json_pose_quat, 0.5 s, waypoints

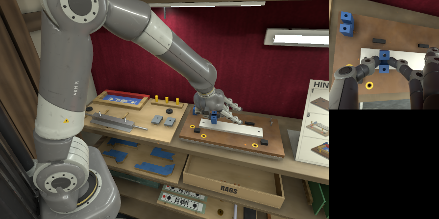R 638 44 94, 47 18 -86, 63 -75 19, 15, tips 0 -20 175, 30 102 174, 0 17 177, -30 103 174. Camera 116 -448 582, 42 73 -54, 85 -52 -5
{"arm": {"position": [0.638, 0.044, 0.094], "rotation": [0.002, 0.899, 0.351, 0.260], "gripper": 0.015, "thumb": [0.000, -0.020, 0.175], "index": [0.030, 0.102, 0.174], "middle": [0.000, 0.017, 0.177], "ring": [-0.030, 0.103, 0.174]}}

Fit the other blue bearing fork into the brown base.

{"arm": {"position": [0.810, -0.055, 0.101], "rotation": [-0.014, 0.921, 0.339, 0.193], "gripper": 0.000, "thumb": [0.000, -0.015, 0.173], "index": [0.030, 0.108, 0.170], "middle": [0.000, 0.008, 0.174], "ring": [-0.030, 0.108, 0.170]}}
